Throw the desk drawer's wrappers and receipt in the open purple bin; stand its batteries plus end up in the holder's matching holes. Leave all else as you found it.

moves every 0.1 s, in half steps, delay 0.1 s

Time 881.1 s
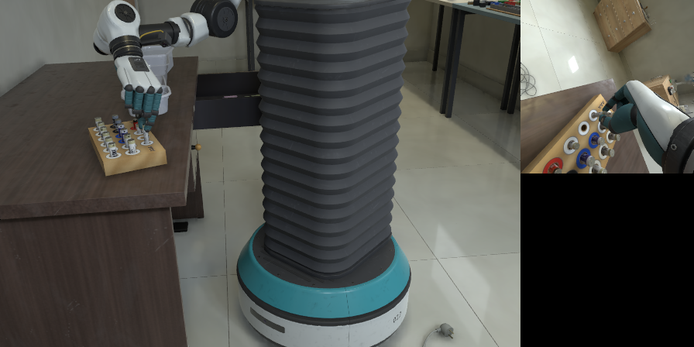C525 R437586493485598487564500424000t516536624i516556625m507545563r490543556l478542551e470544579

hold
hold
R503504501
R503510501
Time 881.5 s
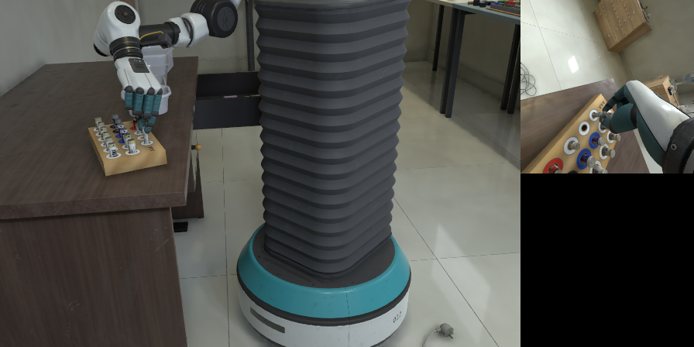C525 R437586493484598487564500424000t515536624i516556625m507545563r490543556l478542551e470544579

R503514503
R501512502
R501508502
R503504501
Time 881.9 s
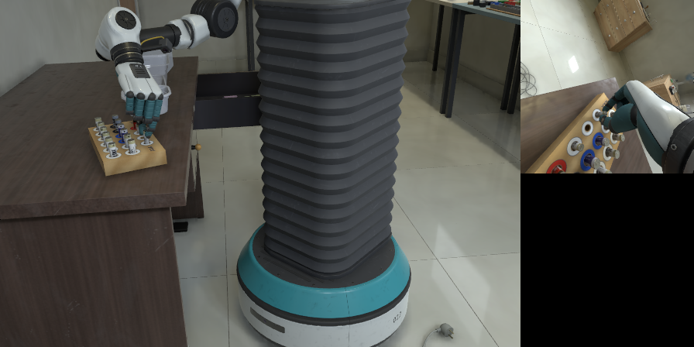C525 R437589493485598487565500424000t515536624i516556625m507545563r490543556l478542551e470544580

R503500501
hold
hold
Rt500509497i501492497
R503494501t500503499i500497499
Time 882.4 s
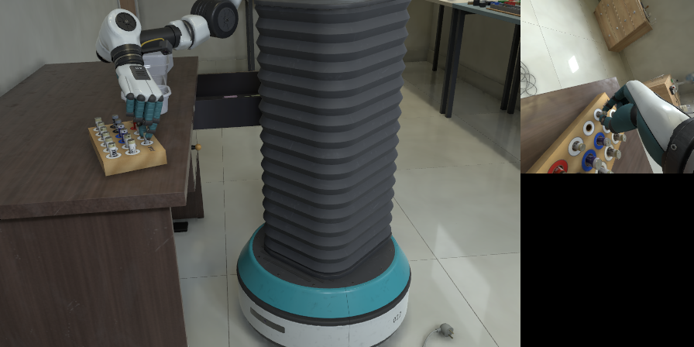C525 R437590493485598487564500424000t515536624i516556625m507545563r490543556l478542551e470544580

R503490501t500499500i500501500
R503486501t500497500i499503500
R503478501t500497500
R502468499i500502500
